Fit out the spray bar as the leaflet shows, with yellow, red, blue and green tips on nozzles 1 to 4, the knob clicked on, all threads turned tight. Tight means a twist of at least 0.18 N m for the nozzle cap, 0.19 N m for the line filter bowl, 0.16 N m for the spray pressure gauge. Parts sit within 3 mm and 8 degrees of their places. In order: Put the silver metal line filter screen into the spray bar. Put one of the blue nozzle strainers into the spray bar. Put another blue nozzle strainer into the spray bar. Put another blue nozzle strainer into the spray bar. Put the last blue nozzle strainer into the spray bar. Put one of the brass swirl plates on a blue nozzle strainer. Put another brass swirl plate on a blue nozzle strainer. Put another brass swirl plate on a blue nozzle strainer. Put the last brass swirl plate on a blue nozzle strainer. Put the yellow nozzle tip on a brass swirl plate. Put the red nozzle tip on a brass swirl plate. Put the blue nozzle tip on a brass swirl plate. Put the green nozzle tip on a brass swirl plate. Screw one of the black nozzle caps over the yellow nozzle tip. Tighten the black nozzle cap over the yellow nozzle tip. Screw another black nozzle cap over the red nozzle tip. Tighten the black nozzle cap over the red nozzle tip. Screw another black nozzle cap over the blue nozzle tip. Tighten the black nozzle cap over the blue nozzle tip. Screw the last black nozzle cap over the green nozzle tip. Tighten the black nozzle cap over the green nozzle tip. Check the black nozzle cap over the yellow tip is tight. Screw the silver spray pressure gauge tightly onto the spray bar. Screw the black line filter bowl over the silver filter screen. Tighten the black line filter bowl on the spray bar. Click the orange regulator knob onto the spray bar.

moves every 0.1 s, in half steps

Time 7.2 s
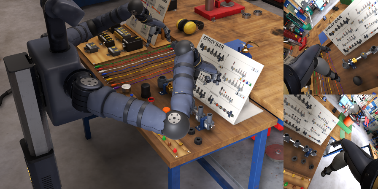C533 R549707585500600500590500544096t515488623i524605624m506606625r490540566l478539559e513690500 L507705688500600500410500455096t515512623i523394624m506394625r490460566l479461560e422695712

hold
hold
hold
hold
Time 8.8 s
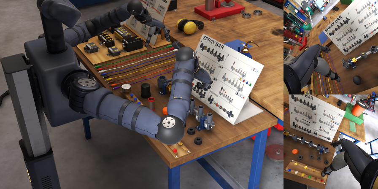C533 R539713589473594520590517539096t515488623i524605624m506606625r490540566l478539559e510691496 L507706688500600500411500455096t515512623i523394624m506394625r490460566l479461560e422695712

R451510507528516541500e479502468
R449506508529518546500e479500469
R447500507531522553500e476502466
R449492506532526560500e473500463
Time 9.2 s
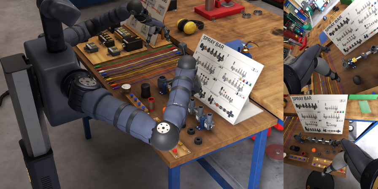C533 R526713591447572545585542532096t515488623i524605624m506606625r490540566l478539559e505691489 L507706688500600500411500455096t515512623i523394624m506394625r490460566l479461560e422695712

R452484505532530566500e471498462
R456476504531536570500e469494462
R463466502532540574500e466490459
R473460497530542580500e463490460
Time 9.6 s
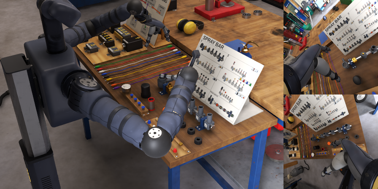C533 R517705593438526574561575525096t515488623i524605624m506606625r490540566l478539559e499690480 L507706688500600500411500455096t515512623i523394624m506394625r490460566l479461560e422695712

R489454494530546586500e459490459
R504452489528550590500e460482463
R518454483527552594500
R534456476526554596500
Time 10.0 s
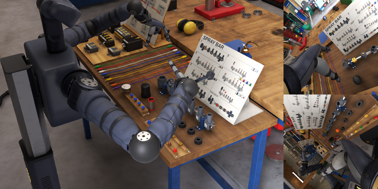C533 R521693591471475592510595529096t515488623i524605624m506606625r490540566l478539559e490687472 L507706688500600500411500455096t515512623i523394624m506394625r490460566l479461560e422695712

R545466467527556600500
R557476456526556602500
R565488446526558602500
R568502437526558602500
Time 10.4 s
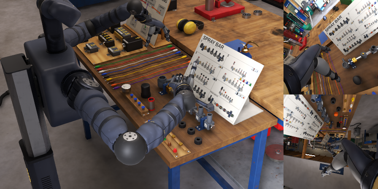C533 R536688581538461584460574553096t515488623i524605624m506606625r490540566l478539559e480682465 L507706688500600500411500455096t515512623i523394624m506394625r490460566l479461560e422695712

R567518428526560602500
R561532420529560601500
R553542414529560599500
R541554411530562597500
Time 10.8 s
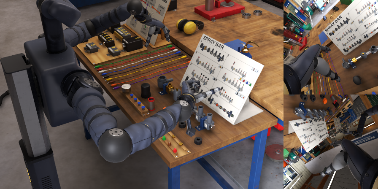C533 R551697562587497549453523585096t515488623i524605624m506606625r490540566l478539559e470675461 L507706688500600500411500455096t515512623i523394624m506394625r490460566l479461560e422695712

R527560408530562593500
R513564407529562588500
R500564409528560584500
R488564413528560579500
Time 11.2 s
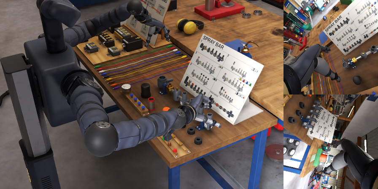C533 R553713540585551512495484599096t515488623i524605624m506606625r490540566l478539559e461667459 L507706688500600500411500455096t515512623i523394624m506394625r490460566l479461560e422695712

R475560419528560573500
R466556427525558568500e466472499
R459550435523556563500e468474500
R454546442522552558500e473470504
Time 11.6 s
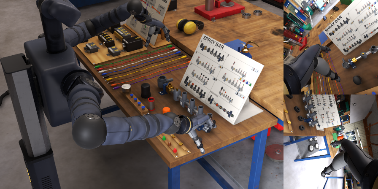C533 R546725526556583496541476588096t515488623i524605624m506606625r490540566l478539559e454659459 L507706688500600500411500455096t515512623i523394624m506394625r490460566l479461560e422695712

R454538450520550551500e475472504
R453532458516546546500e479474506
R455526465514540541500
R459520471514536534500
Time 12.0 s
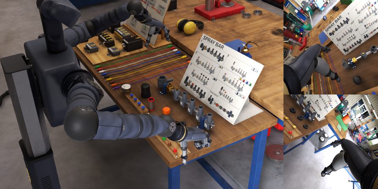C533 R533734515519598495577488562096t515488623i524605624m506606625r490540566l478539559e449654460 L507706688500600500411500455096t515512623i523394624m506394625r490460566l479461560e422695712

R465514478511532529500
R470512483509526524500
R476508490506518519500
R483506494504512512500
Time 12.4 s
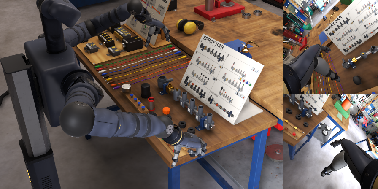C533 R526736512502600500588498547096t515488623i524605624m506606625r490540566l478539559e447650461 L507706688500600500411500455096t515512623i523394624m506394625r490460566l479461560e422695712

R489504494502508507500
hold
hold
hold
L497512490t500493501i500511501m500508500
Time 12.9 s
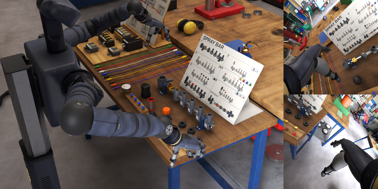C533 R525737512500600500589500545096t515488623i524605624m506606625r490540566l478539559e446650461 L507706688500600500411500455096t515512623i523394624m506394625r490460566l479461560e422695712

L494524479t500488501i500515501m500512500
L490538467t500487501i501513500m500512500
L488548456t500488500i501511500m500512500
L485554451501500498500t500487500i500512500m500512500
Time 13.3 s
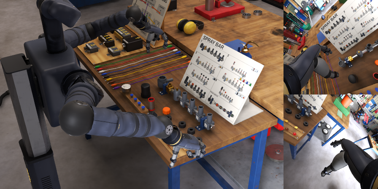C533 R525737512500600500589500545096t515488623i524605624m506606625r490540566l478539559e446650461 L506712683500600500411500455075t515499624i524410625m506407625r490460566l479461560e422699711

L486558449t500488500i500511500m500512500
L487560447t500495500i500505500m500506500
L487560447t500497500i500502500m500505500
L487560447t500497500i500501500m500504500
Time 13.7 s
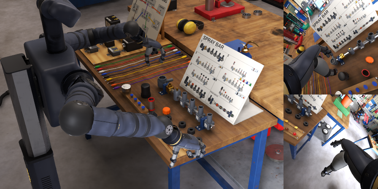C533 R525737512500600500589500545096t515488623i524605624m506606625r490540566l478539559e446650461 L502726670501600500411501455051t515487624i524422625m506420625r490460566l479461560e423707709

L486560449501500498500t500501500m501500500
L486560449t500493499i500505499m500503499r500500499l500500499e505530485
L486562449t500498500i500501500m500501500r499500500l501500500
L485562451t500493500i500503500m500505500r500500499l500500499
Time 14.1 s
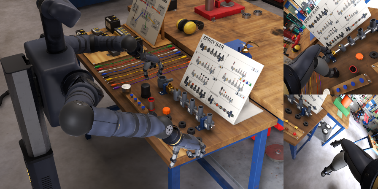C533 R525737512500600500589500545096t515488623i524605624m506606625r490540566l478539559e446650461 L500739659502600501411502455043t515483624i524425625m506423625r490460565l479461559e424714705

L485562451500500500500t500501500i500498500m500500501r500500501l500500501
L488560456i500498500m500499500
L488554460
L493544472
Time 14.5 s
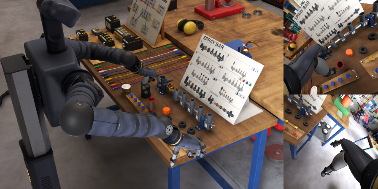C533 R525737512500600500589500545096t515488623i524605624m506606625r490540566l478539559e446650461 L497752649502600501411502455045t515483624i524423625m506423625r490460566l478461560e425722700

L496532482501500498500
L496518492
hold
L500500500
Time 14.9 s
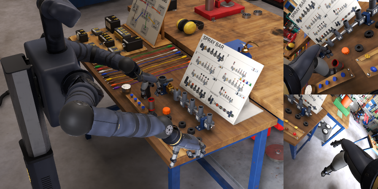C533 R525737512500600500589500545096t515488623i524605624m506606625r490540566l478539559e446650461 L496756647503600501411503455045t515484624i524423625m506423625r490460566l478461560e424724698

hold
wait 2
L500512500
L500524500
L500530500e494504498
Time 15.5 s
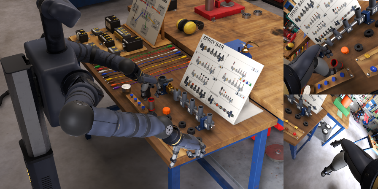C533 R525737512500600500589500545096t515488623i524605624m506606625r490540566l478539559e446650461 L496759646503600501411503455046t515484624i524423625m506423625r490460566l478461560e424725698

L500528500
L500516500
L500506500
hold
Lt500496500i500504500m500504500
